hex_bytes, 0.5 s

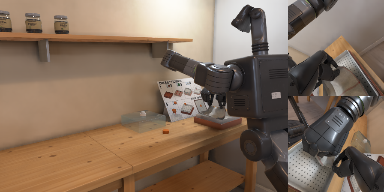R 434 338 1470, 10 99 8, -76 13 -64, 0, tips 15 39 123, 17 52 125, 7 45 63, -10 43 56, -22 42 51. L 491 338 1393, 8 99 10, -80 12 -59, 0, tips 15 -39 123, 16 -55 124, 6 -45 62, -10 -43 56, -22 -42 51. Base. Camera 1156, 0 18 98, 100 2 0

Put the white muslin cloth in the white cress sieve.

81D638A408B3803800FFF800800800800800800800800800800800800800800800818630A3B8C57FD7F7FFF800800800800800800800800800800800800800800800800800800
